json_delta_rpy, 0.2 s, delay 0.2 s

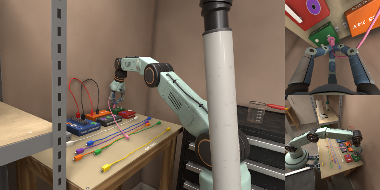R 656 -295 76, 28 -12 -95, 83 52 19, 5, tips 0 -10 145, 9 5 146, -9 4 145. Base. Camera -112 595 356, 53 -83 -19, -83 -55 8

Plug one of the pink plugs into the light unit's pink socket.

{"arm": {"position": {"x": -1.0, "y": -0.8, "z": -1.7}, "grip": 0.00}}
